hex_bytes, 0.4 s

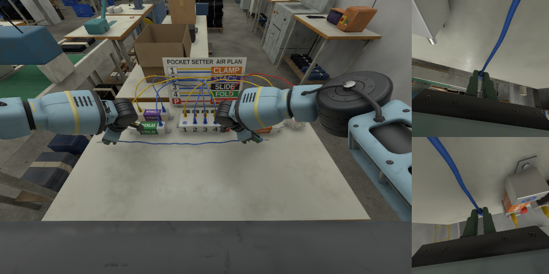R 224 485 370, 73 68 -2, 4 -2 100, 12. L -419 484 359, -67 74 -4, 8 2 -100, 11. Base. Head 0 52. Camera 1337, 0 79 61, 100 0 0

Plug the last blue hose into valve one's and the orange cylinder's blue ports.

4FB832503A509A1C1DFFF5377BE4BA5FE97140EFF0800800800800800
